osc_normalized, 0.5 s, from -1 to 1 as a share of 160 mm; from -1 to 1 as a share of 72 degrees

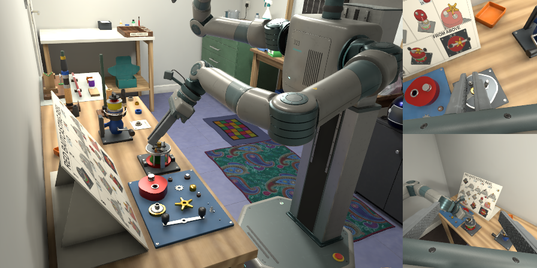R 458 -267 497, 62 66 -42, 65 -73 -20, 128. L 685 -11 94, 58 -15 -80, -26 -96 0, 13. Base. Camera 952 870 575, -40 -80 -45, -91 42 5

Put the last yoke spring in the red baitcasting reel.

[-0.001, 0.001, 0.000, 0.000, 0.000, 0.000, -1.00, -0.140, 0.554, 0.111, 0.000, 0.000, 0.056, 0.60, 0.000, 0.000, 0.000]
